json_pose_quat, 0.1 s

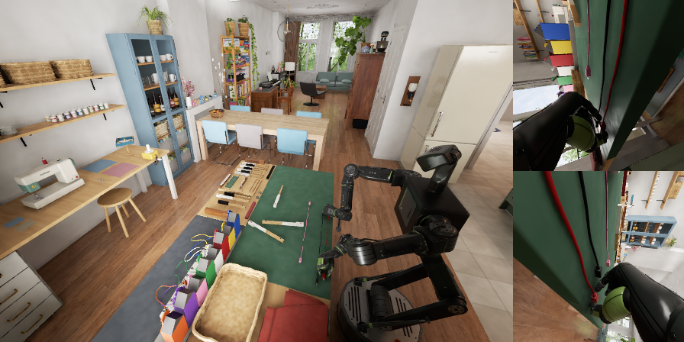R 435 -270 13, -11 -78 -61, 99 -15 2, 12, tips 15 28 124, 16 66 125, 6 43 74, -10 40 66, -22 39 59. L 447 247 13, 2 78 -62, -100 3 1, 11, tips 15 -29 124, 15 -65 125, 6 -43 74, -9 -40 66, -21 -39 59. Base. Camera 561 1034 1077, 27 -82 -51, -95 -30 -2
{"right": {"position": [0.435, -0.270, 0.013], "rotation": [0.292, 0.683, 0.583, -0.329], "gripper": 0.012, "thumb": [0.015, 0.028, 0.124], "index": [0.016, 0.066, 0.125], "middle": [0.006, 0.043, 0.074], "ring": [-0.010, 0.040, 0.066], "little": [-0.022, 0.039, 0.059]}, "left": {"position": [0.447, 0.247, 0.013], "rotation": [0.309, -0.628, 0.646, 0.305], "gripper": 0.011, "thumb": [0.015, -0.029, 0.124], "index": [0.015, -0.065, 0.125], "middle": [0.006, -0.043, 0.074], "ring": [-0.009, -0.040, 0.066], "little": [-0.021, -0.039, 0.059]}, "base": [0.000, 0.000, 0.000]}

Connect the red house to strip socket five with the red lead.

{"right": {"position": [0.435, -0.270, 0.010], "rotation": [0.292, 0.683, 0.583, -0.328], "index": [0.015, 0.066, 0.125], "little": [-0.021, 0.039, 0.059]}, "left": {"position": [0.448, 0.247, 0.010], "rotation": [0.309, -0.628, 0.646, 0.304], "gripper": 0.010, "middle": [0.006, -0.043, 0.075], "ring": [-0.009, -0.041, 0.066], "little": [-0.021, -0.039, 0.060]}}
